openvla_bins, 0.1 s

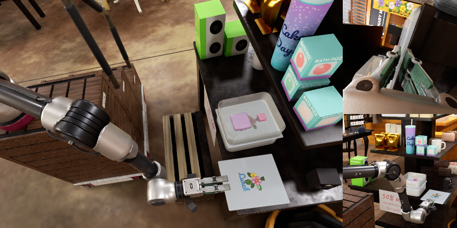R 192 255 739, 98 -16 -7, 14 50 85, 9. Camera 794, -14 -50 -85

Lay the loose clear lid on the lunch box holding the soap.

126 121 116 128 128 128 0
